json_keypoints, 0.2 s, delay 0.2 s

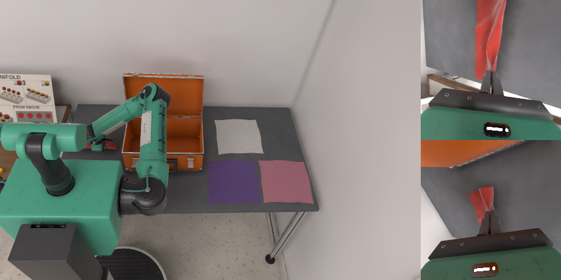R 563 56 58, 41 0 -91, -91 1 -41, 2. L 561 217 60, 39 -21 -89, -92 1 -40, 4. Base. Camera -436 -363 1329, 64 -8 -77, -3 -100 8
{"right": {"points": [513.8, 55.0, 167.7, 573.5, 55.5, 63.0, 553.3, 55.6, 53.8]}, "left": {"points": [514.0, 242.8, 167.4, 550.3, 217.3, 55.2, 572.1, 217.2, 64.8]}, "base": [0.0, 0.0, 0.000]}

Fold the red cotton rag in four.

{"right": {"points": [471.3, 62.0, 140.3, 542.4, 61.9, 43.2, 525.3, 62.1, 32.7]}, "left": {"points": [471.8, 250.0, 140.8, 520.3, 224.5, 33.3, 542.8, 224.3, 46.6]}}
